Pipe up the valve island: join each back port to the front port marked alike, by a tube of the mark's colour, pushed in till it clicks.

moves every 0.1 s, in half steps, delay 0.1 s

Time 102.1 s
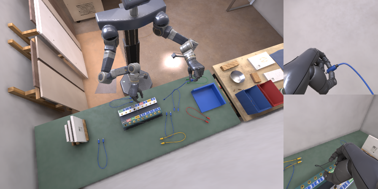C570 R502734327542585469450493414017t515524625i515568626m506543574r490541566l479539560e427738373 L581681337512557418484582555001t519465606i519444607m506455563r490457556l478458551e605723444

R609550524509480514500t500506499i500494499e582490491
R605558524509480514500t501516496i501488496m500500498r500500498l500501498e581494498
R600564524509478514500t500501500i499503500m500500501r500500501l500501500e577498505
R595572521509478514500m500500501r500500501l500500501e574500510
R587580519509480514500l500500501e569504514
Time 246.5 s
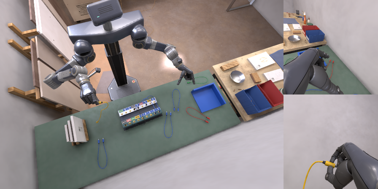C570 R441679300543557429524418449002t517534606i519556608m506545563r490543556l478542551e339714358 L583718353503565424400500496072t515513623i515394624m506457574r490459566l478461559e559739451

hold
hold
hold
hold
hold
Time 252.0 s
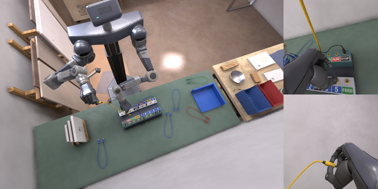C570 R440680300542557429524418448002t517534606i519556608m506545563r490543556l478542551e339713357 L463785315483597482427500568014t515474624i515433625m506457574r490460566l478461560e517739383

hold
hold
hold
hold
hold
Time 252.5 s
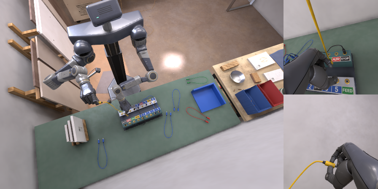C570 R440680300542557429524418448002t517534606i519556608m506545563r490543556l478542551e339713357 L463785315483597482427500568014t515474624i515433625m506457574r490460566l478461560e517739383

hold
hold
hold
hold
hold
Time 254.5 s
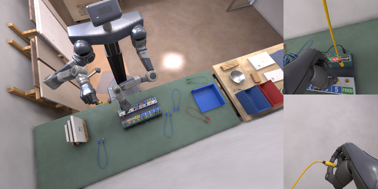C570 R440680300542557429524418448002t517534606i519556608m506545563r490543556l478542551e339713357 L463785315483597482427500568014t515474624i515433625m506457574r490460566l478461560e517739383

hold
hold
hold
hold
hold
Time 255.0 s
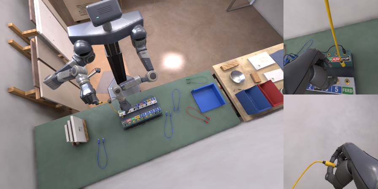C570 R440680300542557429524418448002t517534606i519556608m506545563r490543556l478542551e339713357 L463785315483597482427500568014t515474624i515433625m506457574r490460566l478461560e517739383

hold
hold
hold
hold
hold
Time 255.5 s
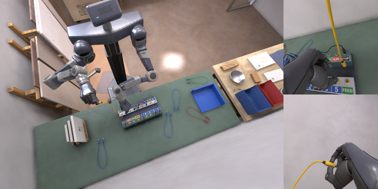C570 R440680300542557429524418448002t517534606i519556608m506545563r490543556l478542551e339713357 L463785315483597482427500568014t515474624i515433625m506457574r490460566l478461560e517739383

hold
hold
hold
Rt502507497
hold
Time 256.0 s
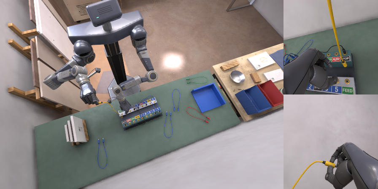C570 R440680300542557429524418448002t517534606i519556608m506545563r490543556l478542551e339713357 L463785315483597482427500568014t515474624i515433625m506457574r490460566l478461560e517739383

hold
hold
hold
L495504493501500503500
L493506480502500505500
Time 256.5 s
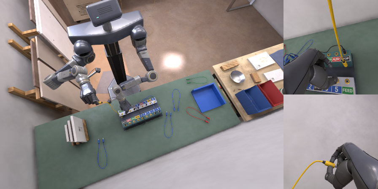C570 R440679300542557429524418448002t518534606i519556608m506545563r490543556l478542551e339713357 L463785315483597482427500568014t515474624i515433625m506457574r490460566l478461560e517739383

L490506472502500508500
L487504466502500508500
L484504471502500505500
L478502481
L482500488
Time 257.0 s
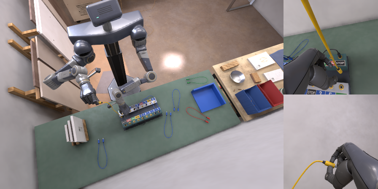C570 R440680300542557429524418448002t518534606i519556608m506545563r490543556l478542551e339713357 L460786306477596484427494568014t515474624i515433625m506457574r490460566l478461560e513738381

L488500493
L494500499
hold
hold
hold
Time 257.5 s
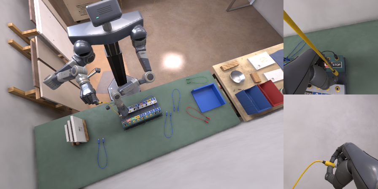C570 R441680300542557429524418448002t518534606i519556608m506545563r490543556l478542551e339713357 L458786304477596484427494568014t515474624i515433625m506457574r490460566l478461560e511738381

L492502502t500496500i500504500
L489502499t500495500i500505500
Li500505500
Lt500496500i501506500
Lt500496500i501506500
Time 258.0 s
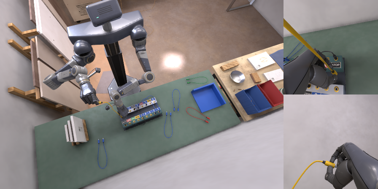C570 R440680300542557429524418448002t518534606i519556608m506545563r490543556l478542551e339713357 L457786304477596484427494568007t515470624i515438626m506457574r490460566l478461560e510738380

Li501506500
Lt500496500
Lt500496500
Lt500496500
Lt500497499i500505498
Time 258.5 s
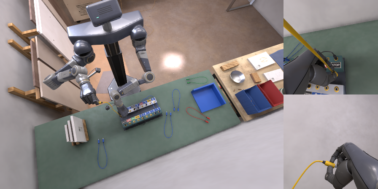C570 R441679300542557429524418448002t518534606i519556608m506545563r490543556l478542551e339713357 L458786304477596484427494568000t515465624i516444626m506457574r490460566l478461560e510738380

Lt501493497i502511496m500500497r500500497l501500498
Lt501489496i502514495
Lt501488496m500500497r500500497l501500497
Lm500500497r500500497l501500497
Lm500500497r500500497
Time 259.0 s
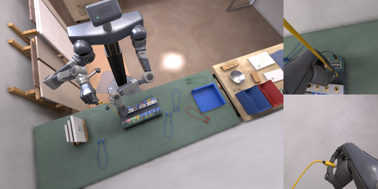C570 R440680300542557429524418448002t518534606i519556608m506545563r490543556l478542551e339713357 L458786304477596484427494568000t515464624i516447625m506457571r490460563l479461558e510738380

R495498502 L495500504m500500497r500500497l500500498
R504492502 L498490504i502512495m500500497r500500497l500500498
R517488502 L504476502
R541484499 L520456501m500500497r500499497l500499498e523476499
R567486497 L538442502499500497500e536470501
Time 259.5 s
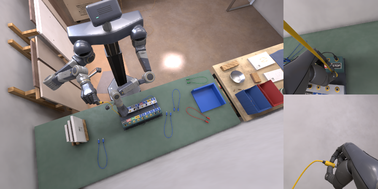C570 R443678300543557429524418448002t518534606i519556608m506545563r490543556l478542551e342712355 L458783304477596483427494568000t515464624i516447625m506456567r491460559l479461554e511737380

R590494496 L561442501500502496500m500500497l500499498e550474509
R604506497 L579452501500502496500e559482518
R606518498 L593474500500502496500m500499498r499499499l500499499e565490528
R601532498 L598500500500502496500e562502536
R590548496t501507496i501493497 L589530500498502495500e552518539
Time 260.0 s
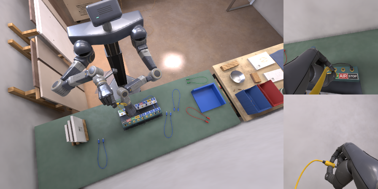C570 R469679298542557430524418448002t518534606i519556608m506545563r490543556l478542551e365704341 L478770303480596483428497569000t515464624i516447625m507456563r490459557l479459552e525731384

R579562497 L578554499r500499499l500499499e538528539
R558570497 L557566499500500496500e522528530
R539568498 L538568500500500496500
R521554500 L517554502t501490497i502510497r500499500
R506534501 L504534505t501494498i501506498
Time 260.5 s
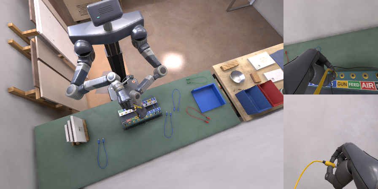C570 R490695296543557429524418448002t518534606i518557608m506545563r490543556l478542551e382712337 L498783302483597483429500570000t515464624i516447625m506455563r490458556l478458551e535737394

R498516504 L497516505t501495499i501505499m500500501r500500501l501501501
Re524496497 L495506504m500500502r500501502l501501502
hold
Lm500500502
Lt500495499m500501502r500500501l500501501
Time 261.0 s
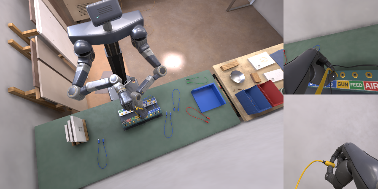C570 R491700296543556429524418449002t518534606i518557608m506545563r490543556l478542551e383715337 L499788302483597482428500570000t515465624i517446626m507455564r490458558l479459552e535740395

Lm500501502r500500502l500501502
Lm500501502
hold
R494498503 Li500504499m500500502r500501501
Lt500496499r500501501l501500501
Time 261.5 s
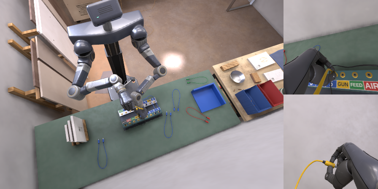C570 R491700296543557430524418448002t518534606i518557608m506545563r490543556l478542551e383715337 L499788302483597482428500570000t515465625i517446626m506457567r490458560l478460554e535740395

Li500504499m500500502r500501502l501500502
Lm500500502
Lm500500502r500500502
Lt501497499i501504499l500501501
Lm500500501
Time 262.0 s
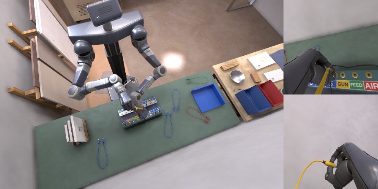C570 R491700296543557430524418448002t518534606i518557608m506545563r490543556l478542551e383714337 L499788302483597482428500570000t515465625i516446626m506457570r490459562l479460556e535740395

L492502502499502497500m500500501r500500501l500500501
L488502498496502498500i500503499l500500501
L482504495496500498500m500500501
L480508491496500498500r500500501
L480510491496500498500
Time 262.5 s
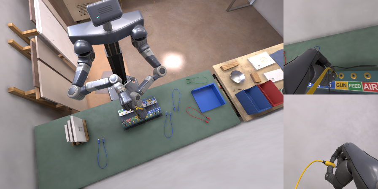C570 R491700296543557430524418448002t518534606i518557608m506545563r490543556l478542551e383714337 L498788301484597480429502570000t515465625i516446626m506457571r490459563l479461558e534740394

L486508497
Rt500507497i502492496 L490506502
hold
hold
L495500504500500500500
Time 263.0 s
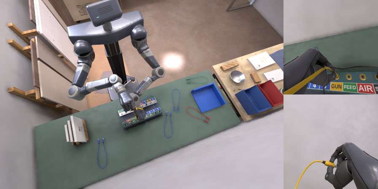C570 R491700296543557430524418448002t518534606i519556608m506545563r490543556l478542551e383714337 L495790299485596479429504570000t515465625i516446626m506457572r490459564l479461558e532741393

R496500503
hold
L496502503
L499504502
L498508504
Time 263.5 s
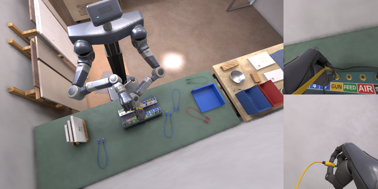C570 R491700296543557430524418448002t517534606i520556608m506545563r490543556l478542551e383715337 L496790299484596478429504570000t515465625i516446626m506457572r490459564l479461558e532741393

L495512504501500498500
L495514504502500496500
L495516504503500495500
L493522505503500495500e487494486
L493526505e488498489
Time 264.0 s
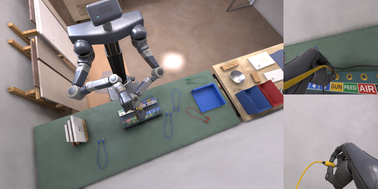C570 R491700296543557429524418449002t517534606i520556608m506545563r490543556l478542551e383715337 L496792299487597479429506570000t516464624i516446626m506457572r490459564l479461558e531741392

L494524506
L496522507
hold
hold
hold
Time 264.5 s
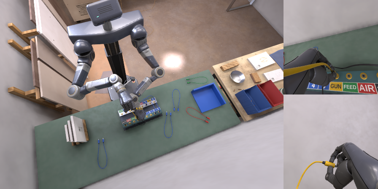C570 R491700296543557429524418449002t517534606i520556608m506545563r490543556l478542551e383715337 L496793299487597478429506570000t516464624i516445626m506457572r490459564l479461558e531741392

hold
Rt502507496
L494524506
L496528507
L495534509
L496534507503500499500
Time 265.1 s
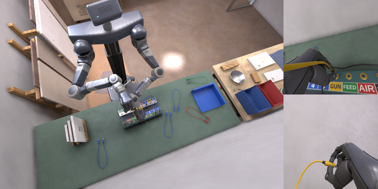C570 R491700296543557429524418448002t518534606i520556608m506545563r490543556l478542551e383715337 L496794299487597479429506570000t516464624i516445626m506457572r490459564l479461558e531741392

L496530507
L496522507505500498500
L496510503i501505499
L496498503t498497500
L495494504
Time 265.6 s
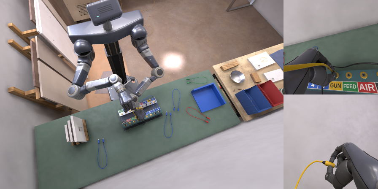C570 R491700296543557430524418448002t518534606i520556608m506545563r490543556l478542551e383715337 L496794299488597480429506570000t516465624i516446626m506457572r490459564l479461558e530741392

L495494504t499496499i500503499
Lt500496499
hold
Lt500495499i500503499
hold
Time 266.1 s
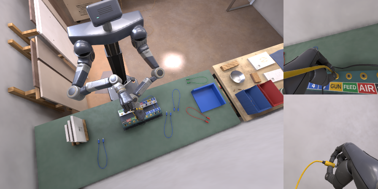C570 R491700296543557430524418448002t518534606i520556608m506545563r490543556l478542551e383714337 L496793298488597480429506570000t515466625i516447626m506457572r490459564l479461558e531741392

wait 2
Lt500496499i500501500m500500501
Lt500500499i500496500r500500501l500500501
Lt500504499i499490500m500500502l500500502
Lt500506499i499488499r500500502
Lr500501501
Lt500503500
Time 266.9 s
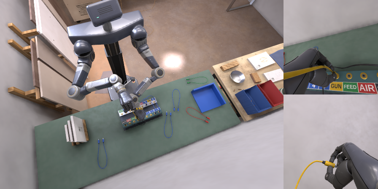C570 R491700296543557430524418448002t518534606i520556608m506545563r490543556l478542551e383715337 L496792299488597480429506570004t515468624i516441626m506457574r490459565l478461559e531741392

Rt502507497i500492495
hold
hold
hold
L495502504
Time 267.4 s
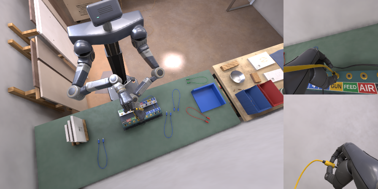C570 R491700296543557430524418448002t519534606i519556608m506545563r490543556l478542551e383715337 L496793299488597480429506570010t515472624i515435625m507456574r490460566l478461560e531741392

hold
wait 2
L498496508t500502500i500498500
L504486514
L512470520499502502500
R496502507 L521456529497504505500e534486521
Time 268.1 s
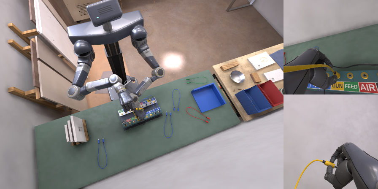C570 R491700296543557430524418448002t519534606i519556608m506545563r490543556l478542551e383715337 L497791300488597480429506570012t515473624i516434625m507456574r490460566l478461560e532741393

R493504517499500497500 L530438541495506513500e553486540
R489510528501500494500 L534424550492510523500e563494561
R482520547504500484500 L533416556487514532500e562502579
R475532568504500475500 L529410561485516537500e554510590
R470548581505498466500t501508496 L518408564483518541500e540514590
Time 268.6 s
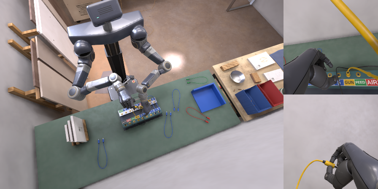C570 R489702302546555430519417447002t519534606i519556608m506545563r490543556l478542551e382719337 L505773310470592474434499575013t515473624i516433625m507456574r490460566l478461560e547739409

R467558587507498458500t501510495i502490494 L507410563483520545500e528516583
R466570584508498456500t501511494i502489493 L492412562483520545500e514522571
R469580579508498456500t501513493i502488492 L479414561481520544500e501528557
R472590569508500456500t502515492i503486491 L462422562483520545500
R477598560507500458500t502516491i501484490e499580556 L448432558484518543500
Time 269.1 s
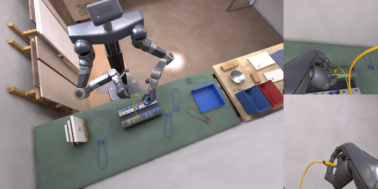C570 R482719326567535434484420442001t518534606i522556608m506545563r490543556l478542551e379752351 L505744329428563469453490587013t515473624i516433625m507456574r490460566l478461560e554748436

R483596545506498464500e498554546 L440450552486516535500
R487588532504498471500i502485491e503536533 L441470543489514528500
R490566519503498481500 L454488527492508519500
R493542510500498491500t502512494i502489493 L469500515497504510500
R495522504t500511495i502489494r500501500 L482504508
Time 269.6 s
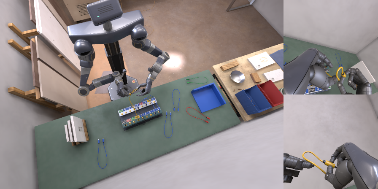C570 R479738335575518436464430438001t518535606i519556608m506545563r490543556l478542551e374761361 L492733340412538472466489593013t515473624i516433625m507456574r490460566l478461560e548757442

Rt500508497i501492496
hold
hold
Ri500491495 Lt501501500
hold
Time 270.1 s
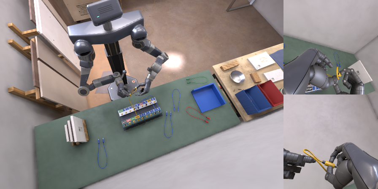C570 R479740335575518437463431438002t518534607i520556608m506545563r490543556l478542551e374762361 L491733341411536473467488594013t515473624i516433625m507456574r490460566l478461560e547758443

L489504503496496498500
L482508504493490496500t500501501
L477510506491486495500t500500501
L472510505490484497500
L470510502492490498500
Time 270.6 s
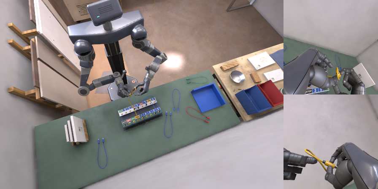C570 R479740335575518437464431438002t518534607i519556608m506545563r490543556l478542551e374762361 L489734341414536465460494592015t515475625i516433625m507456574r490460566l478461560e543762444

L470510497496496498500
L475510496
L480510496t500499499
hold
L490504502
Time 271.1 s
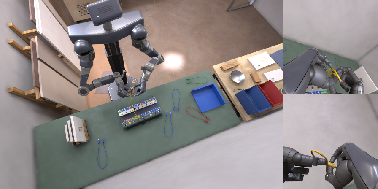C570 R479740335575518437464431438002t518534607i519556608m506545563r490543556l478542551e374762361 L484736340416535459456497590014t515474625i516433625m507456574r490460566l478461560e538766443

hold
Lt500499500
Lt500496500i499503500
L490502502t500495500i500503500
Lt500495500i500504500
Lt500496500i500504500e521484491
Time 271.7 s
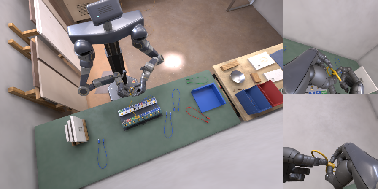C570 R479740335575518437464431438002t518534607i519556608m506545563r490543556l478542551e374762361 L484736339416535459456497590009t515471624i515436625m507457574r490460566l478461560e538766443

Lt500496500i500504500
L492502502t500496500i500504500
Lt500495500i500504500
Lt500495500i500504500
Lt500498499i500501499
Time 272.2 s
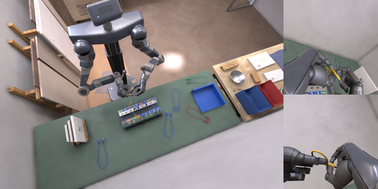C570 R479740335575518437464431438002t518534607i519556608m506545563r490543556l478542551e374762361 L483736339416535459456497590002t515466625i516441625m507457574r490460566l478461560e539766443

Lt500493498i501506498m500500499r500500499l501500499
Lt501488496i502511496m500500497r500500497l501500497
Lt501486496i502513496
Lm500500497r500500497
Lm500500497r500500497l500500498
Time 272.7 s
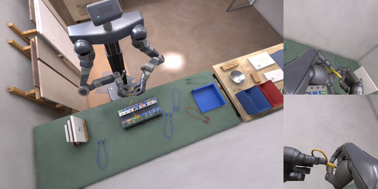C570 R479740335575518437464431438002t517534607i519556608m506545563r490543556l478542551e374762361 L483736339416535459456497590000t515462624i516445625m507456571r491460562l479461557e539766442

Lm500500497l500500498
Lm500500497r500500497l500500498
Lm500500497r500500497l501499498
L489504503
Lm500500497r499499498l500499498
hold
L490504502
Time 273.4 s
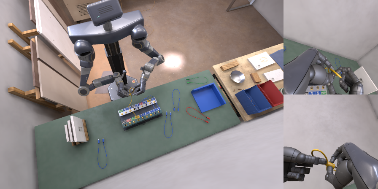C570 R479740335575518437464431438002t517534607i519556608m506545563r490543556l478542551e374762361 L483736339416535459455497589000t515462624i516445625m507456566r491460558l479460553e539766443

Lm500499498r500499499l500499498
Rt501510495
Rt501512494i502489494
Rt502510495i502491495m500499501r500499501 Lr500499499
Rt501503499i500499498m500499504r500498503l501498502
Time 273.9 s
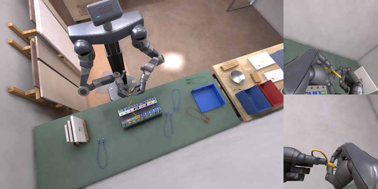C570 R479740335575518437464431438002t517534607i519556608m506545563r490543556l478542551e374762361 L483736339416535459456497590000t515462624i516445625m507455563r490459557l478458551e539766442

Rt501495501i499508499m500497508r500499505l500499504
Rt500492500i498512499m500499507r500498506l500498505 Lr499498499
Rt500491500i498512500r500499504l500499504
Ri499506500m500500502r500500502l500500502
Rt500499500m500500504r500500502l501500502
